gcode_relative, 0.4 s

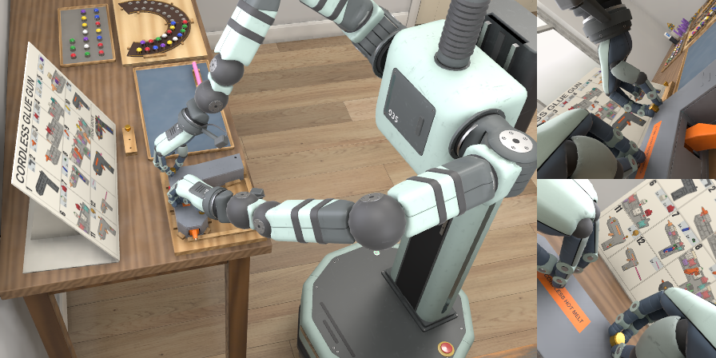R 559 -218 65, -1 1 -100, 99 -13 -1, 2, tips 6 32 103, 21 45 105, 6 49 105, -8 34 50. L 569 -130 62, 25 -45 -86, -40 76 -51, 0, tips 11 -40 102, 18 -40 105, 3 -42 105, -11 -42 102. Base. Camera 834 740 1096, -32 -60 -73, -90 43 4

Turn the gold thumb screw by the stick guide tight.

T1 G91 G1 X0.1 Y1.2 Z-0.5 A-0.3 B0.2 C-31.2 S0.0
T1 M100 (thumb) 1.6 0.6 -0.7
T1 M100 (ring) 0.0 1.0 -2.2
T2 G91 G1 X0.1 Y0.4 Z0.0 A0.0 B0.0 C0.0 S0.4
